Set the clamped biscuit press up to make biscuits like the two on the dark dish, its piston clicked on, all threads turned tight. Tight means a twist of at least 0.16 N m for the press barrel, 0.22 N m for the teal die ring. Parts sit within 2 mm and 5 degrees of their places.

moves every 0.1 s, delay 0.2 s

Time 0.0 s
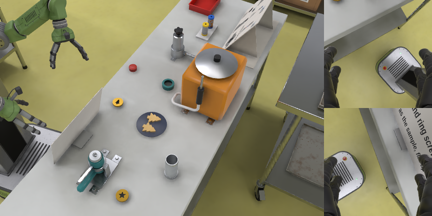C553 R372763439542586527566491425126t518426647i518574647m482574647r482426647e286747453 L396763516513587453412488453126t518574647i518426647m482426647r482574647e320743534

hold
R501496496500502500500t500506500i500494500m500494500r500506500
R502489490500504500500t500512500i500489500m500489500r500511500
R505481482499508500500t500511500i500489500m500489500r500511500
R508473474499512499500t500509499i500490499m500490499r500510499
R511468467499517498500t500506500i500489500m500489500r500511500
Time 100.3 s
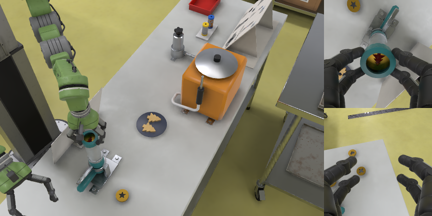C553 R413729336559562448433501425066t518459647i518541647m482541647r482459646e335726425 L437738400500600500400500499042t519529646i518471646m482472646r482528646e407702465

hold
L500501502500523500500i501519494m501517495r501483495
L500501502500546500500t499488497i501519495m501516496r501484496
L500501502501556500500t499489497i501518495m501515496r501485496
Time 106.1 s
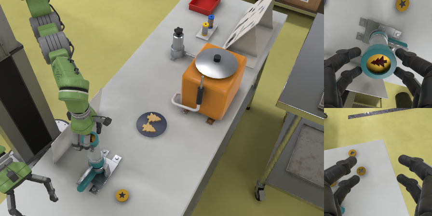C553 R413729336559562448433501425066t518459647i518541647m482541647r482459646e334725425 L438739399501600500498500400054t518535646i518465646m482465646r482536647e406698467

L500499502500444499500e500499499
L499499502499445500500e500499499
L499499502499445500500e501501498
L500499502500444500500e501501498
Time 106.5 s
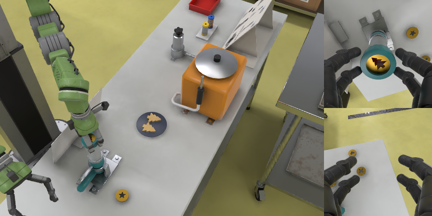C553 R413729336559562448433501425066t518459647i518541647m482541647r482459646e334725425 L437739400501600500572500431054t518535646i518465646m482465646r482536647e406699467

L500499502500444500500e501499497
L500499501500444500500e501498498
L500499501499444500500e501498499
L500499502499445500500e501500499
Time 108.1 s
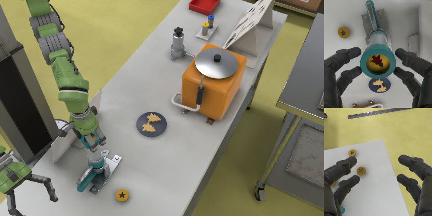C553 R413729337559562448433501425066t518459647i518541647m482541647r482459646e334725425 L437739399501600500417500556054t518535646i518465646m482465646r482536647e406700466

L500500502500467500500
hold
hold
hold
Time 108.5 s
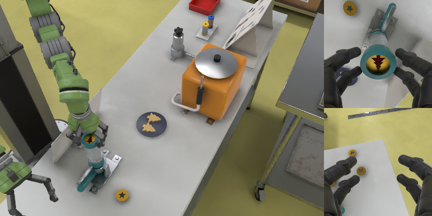C553 R413730336559562448433501425066t518459647i518541647m482541647r482459646e334725425 L438739399501600500400501509054t518535646i518465646m482465646r482535647e406703465

L499499502500500500500t500496501i500505501m500505501r500495500
Li500510501m500510501
Lt500495500i500505500m500505500r500495500
Lt500494500i500506500m500506500r500495500
Lt500497499i500502499m500502499r500499499
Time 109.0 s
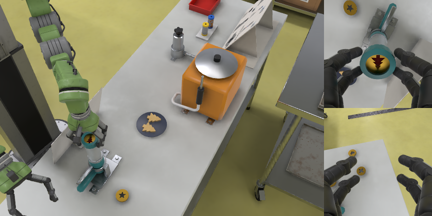C553 R413729336559562448433501425066t518459647i518541647m482541647r482459646e334725425 L437739399501600500400501509045t518531647i518470647m482470647r482532647e406703465

Lt500495499i500509498m500509498r500493498
Lt500491498i500515496m500515496r500486497
Lt500488497i500519495m500519495r500482496
L499499502500512500500
L499499502500534500500
L499499502500550500500
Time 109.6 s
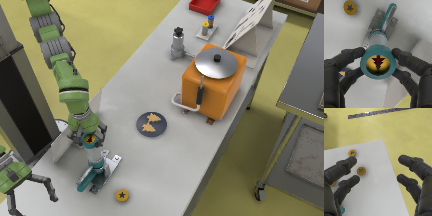C553 R413729336559562448434501425066t518459647i518541647m482541647r482459646e334725425 L438739399501600501401501512040t519528647i518472647m482472647r482529646e406702465

Re501501499 L499499502500556500500e499488503
L500499502500556500500
L500499502500556500500
L500499502500556500500
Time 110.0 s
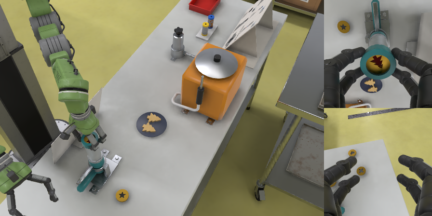C553 R413729336559562448434501425066t518459647i518541647m482541647r482459646e334725425 L437740399501600500433500575040t519528647i518472647m482472647r482529646e406698467

L500499502501556500500
L500499502501556500500
L500499502500556501500e501496499
L500499502500556501500
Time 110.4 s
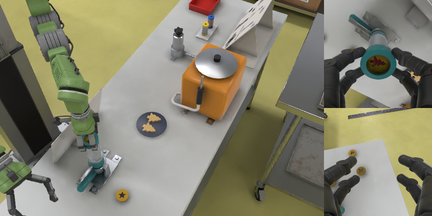C553 R413729336559562448433501425066t518459647i518541647m482541647r482459646e335725425 L437740399501600500510500599040t519528647i518473647m482472647r482529646e405694468

L500499502500556500500e501497499
Re500497499 L500499502500556499500e501501498
L500499502500556500500
L500499502501556500500e501497499
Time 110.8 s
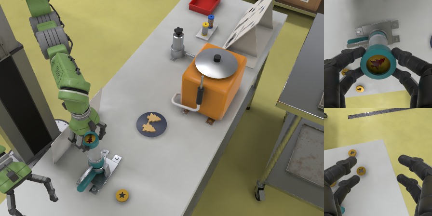C553 R413729336559562448434501425066t518459647i518541647m482541647r482459646e335726425 L437740399500600500580500560040t519528647i518473647m482472647r482529646e405694468

L500499502501556500500e501500499
L500499501500556500500e501502499
L500499501500556500500e501501499
L500499502500556500500e501499499
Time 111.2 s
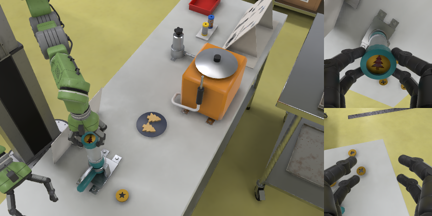C553 R413729336559562448434501425066t518459647i518541647m482541647r482459646e335726425 L437740399500600500598500481040t519528647i518473647m482472647r482529646e405694468

L500499501500556500500e501499499
Re501499499 L500499501500556500500e501502498
L500499501500556499500e501501499
L499499501500556500500e500499499
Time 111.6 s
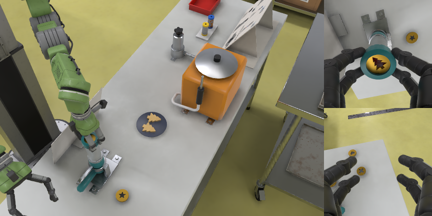C553 R413729337559562448434501425066t518459647i518541647m482541647r482459646e335726425 L438740399500600500552500415040t519528647i518472647m482472647r482529646e405694468

L499499501500556500500e501499499
L499499501500556500500e501500499
L499499502500556500500e500500499
L499499502500556500500e501500499
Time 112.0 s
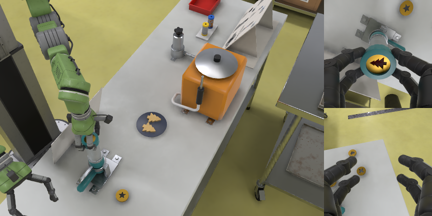C553 R413729337559562448433501425066t518459647i518541647m482541647r482459646e335725425 L438740399500600500472500404040t519528647i518472647m482472647r482529646e405694468

L499499502500556500500e501500500
L499499502500555500500
L499499502500555500500e501495500
L499499502500542500500e501499499
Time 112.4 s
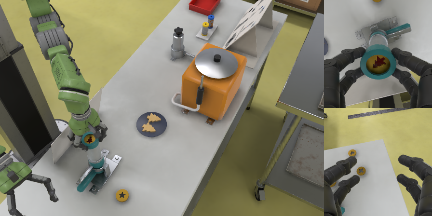C553 R413729336559562448433501425066t518459647i518541647m482541647r482459646e334725425 L438740399501600500411501455040t519528647i518472647m482472647r482529646e405693468

L499499502500521500500
hold
hold
Lt499492498i501513497m501513497r501488497
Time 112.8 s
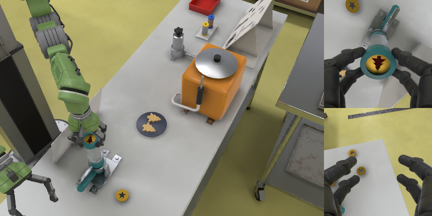C553 R413730336559562448433501425066t518459647i518541647m482541647r482459646e334725425 L438740399501600500400501503040t519528647i518472647m482472647r482529646e405693468

Lt500497499i500505499m500505499r500496499
Lt500501500i500499500m500499500r500501500
Lt500501500i500499500m500499500r500501500
Lt500502500i500499500m500499500r500502500
Lt500502500i500498500m500498500r500502500
Lt500506500i500494500m500494500r500506500
Lt500505500i500493500m500494500r500504500
Li500495500m500496500
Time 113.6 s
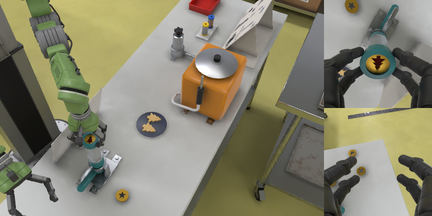C553 R413729336559562448433501425066t518459647i518541647m482541647r482459646e335725425 L437740399501600500400501503046t519531647i518469647m482469647r482532647e405693468

Li500499500m500499500
L500499502500496500500
L500499502500477500500
L500499501500456500500
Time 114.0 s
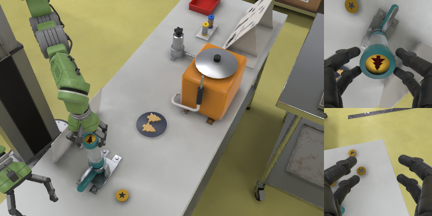C553 R413729336559562448433501425066t518459647i518541647m482541647r482459646e335725425 L437740399501600500400501502056t519536647i518464647m482464647r482535647e405693468

L500499502499446500500
L500499502499445499500
L499500502500445500500
L499500502500444500500
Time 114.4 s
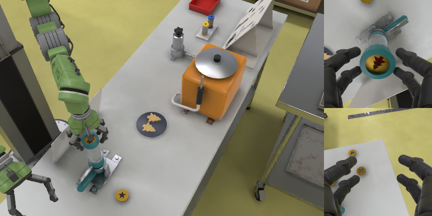C553 R413729336559562448433501425066t518459647i518541647m482541647r482459646e335725425 L438740399501600500418500442055t519536647i518464647m482464647r482535647e405697467

L500499502500444500500e501504497
L500499502500444500500e501499498
L500499502499444500500e500498499
L500500502499445499500e500500499
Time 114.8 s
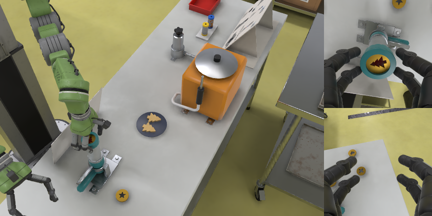C553 R413729336559562448433501425066t518459647i518541647m482541647r482459646e334725425 L438740399500600500487500401055t519536647i518464647m482464647r482535647e406699467

L500499502500445499500e501500498
L499499502500444500500e501500497
L499499501499444500500e501499498
L500499501499444500500e501499499
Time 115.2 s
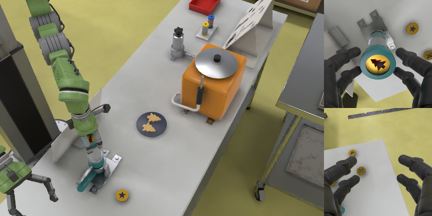C553 R413729337559562448433501425066t518459647i518541647m482541647r482459646e334725425 L438740400501600500564500424055t519536647i518464647m482464647r482535647e406700467

L500499502500444500500e501500499
L500499502500444500500e501500499
L499499502500444500500e501499498
L499499502499444500500e501499499
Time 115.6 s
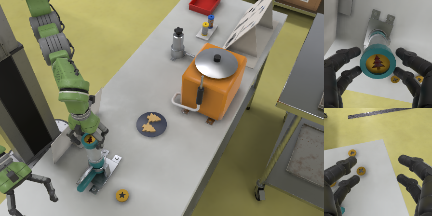C553 R413730336559562448433501425066t518459647i518541647m482541647r482459646e334725425 L438740399501600500600499496055t519536647i518464647m482464647r482535647e406700467

L500500502499444500500e501500500
L500499502500444500500e501500499
L500499502500445500500e501499498
L500499501499445500500e501500499
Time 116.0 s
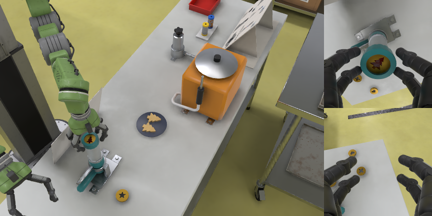C553 R413729336559562448433501425066t518459647i518541647m482541647r482459646e334725425 L437740399501600500570500571055t519536647i518464647m482464647r482535647e406700467

L500499502499444500500e501501499
L500499502500444500500e501500499
L500499502500444500500e501499499
L499499502499444500500e500500499
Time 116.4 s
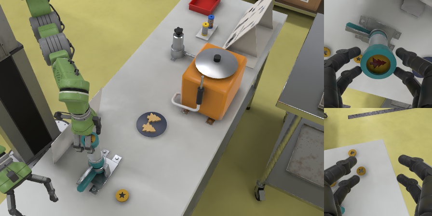C553 R413730336559562448434501425066t518459647i518541647m482541647r482459646e335725425 L438740399501600500495500600055t519536647i518464647m482464647r482535647e406700467

L499500502499444499500
L500499502500444499500
L500499502500444500500
L500499502499448500500
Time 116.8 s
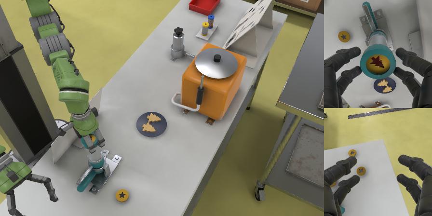C553 R413729337559562448433501425066t518459647i518541647m482541647r482459646e334725425 L437740399501600500423501564055t519536647i518464647m482464647r482535647e406702466

L499500502499468500500
L500499502500489500500
hold
L500499502500500500500
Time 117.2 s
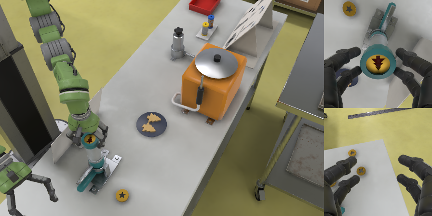C553 R413730336559562448433501425066t518459647i518541647m482541647r482459646e334725425 L437740399501600500400501509055t519536647i518464647m482464647r482535647e407704465

hold
Lt499497500i500503500m500503500r500497500
Lt499492500i500505500m500505500r500495500
Lt500495500i500505500m500505500
L499499502t500495500i500506500m500505500r500495500
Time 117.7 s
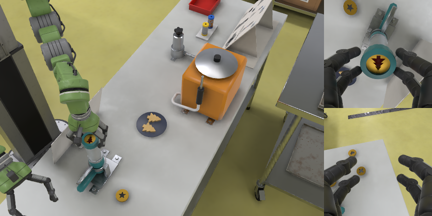C553 R413729336559562448433501425066t518459647i518541647m482541647r482459646e334725425 L438740399501600500400501509053t518534647i518465647m482465647r482534647e407704465

Lt501500500i500506500m500506500r500495500
Lr500495500
Lt500496499i500505499m500505499r500496499
Lt499491498i500512497m500511497r500489497
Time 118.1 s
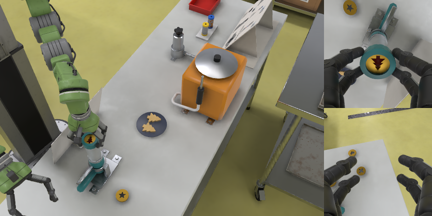C553 R413729336559562448434501425066t518459647i518541647m482541647r482459646e334725425 L438740399501600500400501509043t519530647i518471647m482471647r482530647e407704465

Lt499487497i500518495m500517495r500482495
Lt500488497i500518495m500518495
Re501501499 L500499502500504500500m500517495e500496501
Re501502499 L500499502500523500500e500493502
L500499502500544500500i500517495
L500499502500554500500
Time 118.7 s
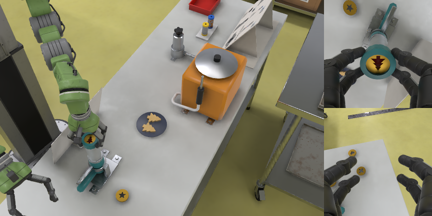C553 R413730336559562448434501425066t518459647i518541647m482541647r482459646e335726425 L438740399501600501401500515040t519528646i518472647m482472647r482529646e406703466

L500499502500556500500
L500499502500556500500
L500499502500555500500
L500499502500555500500
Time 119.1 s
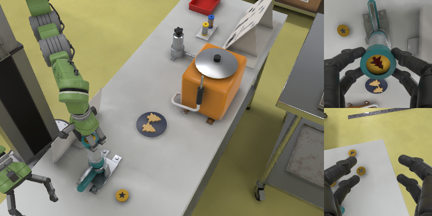C553 R413729336559562448434501425066t518459647i518541647m482541647r482459646e335726425 L438740399501600500441500581040t519528646i518472647m482472646r482529646e406699467

L500499502501556500500
L500499502501556500500
L500499502500556500500
L500499502500556500500e500496499
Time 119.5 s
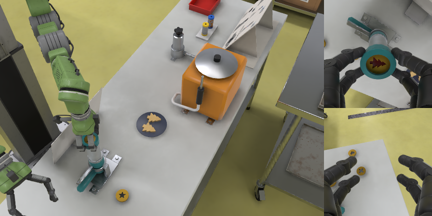C553 R413729336559562448433501425066t518459647i518541647m482541647r482459646e335726425 L437740399501600500520499598040t519528646i518472647m482472646r482529646e405695468

L500499502500556500500
Re500497499 L500499502500556500500e501501498
L500499502501556500500
L500499502501556500500e501499499
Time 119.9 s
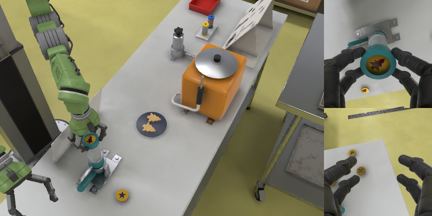C553 R413729336559562448434501425066t518459647i518541647m482541647r482459646e335726425 L437740399501600500586500551039t519528646i518472647m482472646r482529646e405694468

L500499502500556500500e501501499
L500499502500555500500e501502499
L500499501500556500500e501500499
L500499501500556500500e501499499
